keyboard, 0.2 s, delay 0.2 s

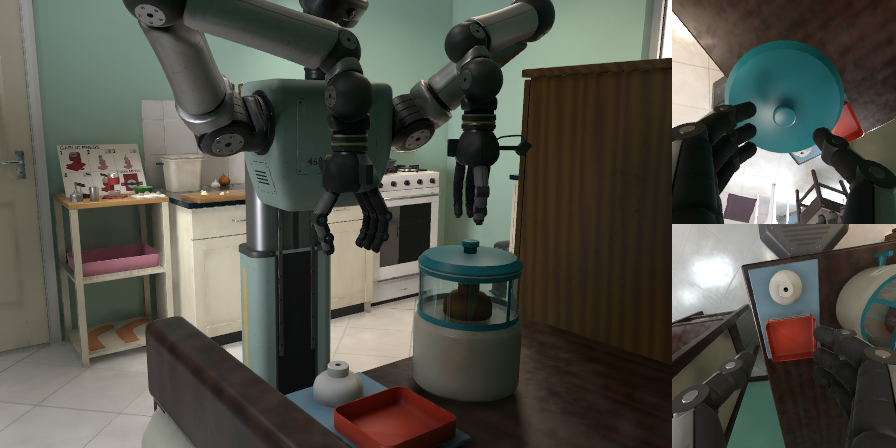R 22 200 920, 0 100 0, 85 0 52, 58, tips 0 -39 145, 23 37 146, 0 37 146, -23 37 146. L 254 167 1038, 0 100 0, -4 0 -100, 56, tips 0 39 145, 23 -35 147, 0 -35 147, -23 -35 147. Base. Camera 1252, 0 18 98, 100 0 0

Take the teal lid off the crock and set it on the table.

R> z7 L> a3 f21 w2
